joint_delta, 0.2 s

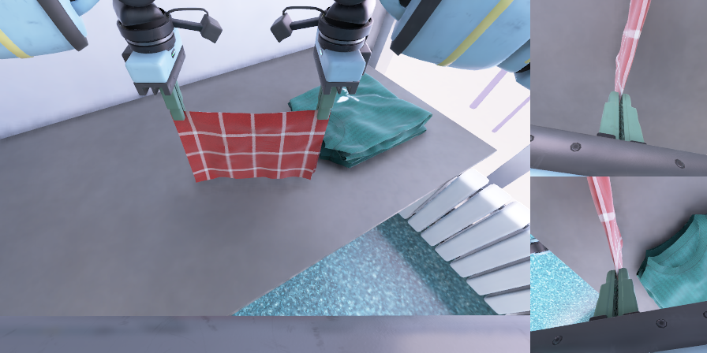R joints 123 24 -80 87 92 -102 -28, 548 -107 982, 0 0 -100, 100 2 0, 2. L joints 131 32 -92 90 100 -94 -32, 548 158 980, 0 0 -100, -100 0 0, 2. Torso joints 371. Base. Head 0 54. Camera 200 -1 1262, 58 0 -81, 0 -100 0

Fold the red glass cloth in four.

R500501500500500500500499 L500499500499500500500499 B500500500
